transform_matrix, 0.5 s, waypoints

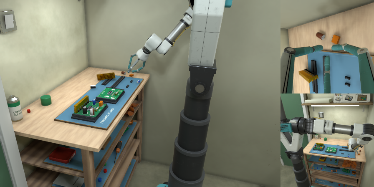R 466 -581 57, 58 -24 -77, -60 51 -61, 28, tips 0 -20 199, 18 10 199, -18 11 198. Base. Camera 17 828 567, 23 -88 -42, -96 -27 3
matrix: -0.545 -0.601 0.585 0.466 -0.825 0.510 -0.244 -0.581 -0.152 -0.615 -0.774 0.057; gripper: 0.028; thumb: 0.000 -0.020 0.199; index: 0.018 0.010 0.199; middle: -0.018 0.011 0.198
base: 0.000 0.000 0.000

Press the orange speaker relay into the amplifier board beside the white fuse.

matrix: -0.373 -0.680 0.631 0.468 -0.928 0.275 -0.252 -0.614 -0.002 -0.680 -0.733 0.034; gripper: 0.034; thumb: 0.000 -0.024 0.199; index: 0.020 0.011 0.200; middle: -0.020 0.012 0.199
